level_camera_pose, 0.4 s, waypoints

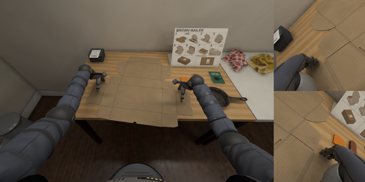R 308 661 488, -2 99 -15, 14 15 98, 96, tips 15 -12 123, 21 106 124, 4 109 125, -13 107 122, -28 104 102. L -270 661 571, -3 99 -15, -14 -16 -98, 96, tips 15 12 123, 21 -106 124, 4 -110 125, -13 -107 122, -28 -104 102. Base. Head 0 52. Camera 1464, 0 79 62, 100 0 0
R577665372498599485514515598096t500500500i500500500m500500500r500500500l500500500 L433665393497599485486484402096t500500500i500500500m500500500r500500500l500500500 B500500500 E500500

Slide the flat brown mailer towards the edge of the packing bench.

R576665362498599483514517598096m500498501 L431666379497598483486483403096m500504501 E499500
